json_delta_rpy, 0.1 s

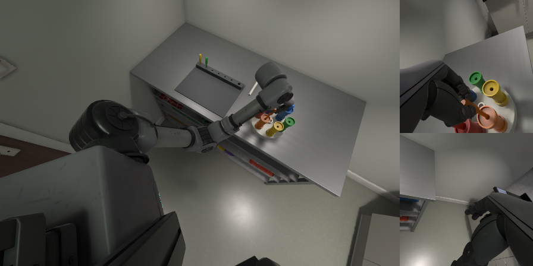R 486 -386 1225, 0 0 -100, 100 0 0, 96, tips 15 -12 123, 26 105 124, 5 106 125, -16 106 122, -40 102 103. L 609 226 1075, 3 0 -100, -94 34 -3, 7, tips 15 -36 124, 21 -56 125, 5 -59 125, -12 -42 56, -28 -40 51. Base. Head 69 69. Camera 180 52 1613, 13 34 -93, 93 -36 0

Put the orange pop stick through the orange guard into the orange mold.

{"left": {"position": {"x": 0.0, "y": 0.0, "z": -3.1}, "grip": 0.00}}
